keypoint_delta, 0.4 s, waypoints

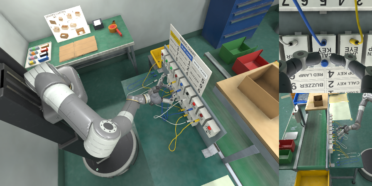R 119 797 520, 91 20 36, -35 -7 93, 15, tips 0 -20 158, 30 125 157, 0 18 160, -30 125 157. Base. Camera 1781, -11 83 54, 99 13 0

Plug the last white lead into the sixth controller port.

R523520507501501496498500504t500499499m500501500r500500500 B500500500
